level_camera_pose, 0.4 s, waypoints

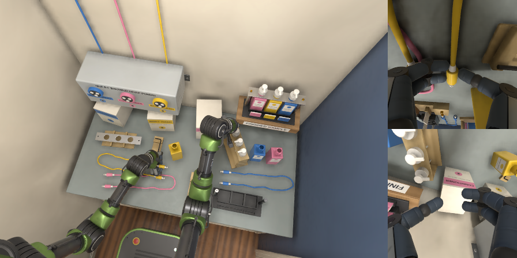R 117 1091 437, -7 97 23, -95 0 -30, 28, tips 0 -23 129, 12 22 131, -12 22 131. L -181 1371 346, 27 96 -9, 22 2 98, 14, tips 0 17 128, 12 -13 129, -12 -15 130. Base. Camera 2173, 0 93 38, 100 1 0
R529773359493597523405500470028t500500500i500500500m500500500 L455843336527596491522502598014t500500500i500500500m500500500 B500500500

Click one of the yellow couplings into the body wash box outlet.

L455843336527596491522503597000t500482488i500513494m500515492
